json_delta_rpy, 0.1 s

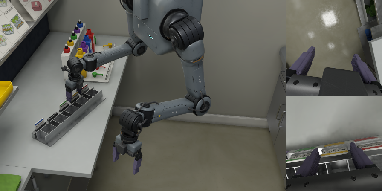R 366 -308 70, 10 -15 -98, -84 -54 -1, 74. L 343 351 165, 16 7 -99, 42 -91 0, 94. Base. Camera 693 1194 1183, -36 -72 -60, -90 44 1

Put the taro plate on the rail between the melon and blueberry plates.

{"right": {"position": {"x": -0.3, "y": 0.4, "z": 1.3}}}
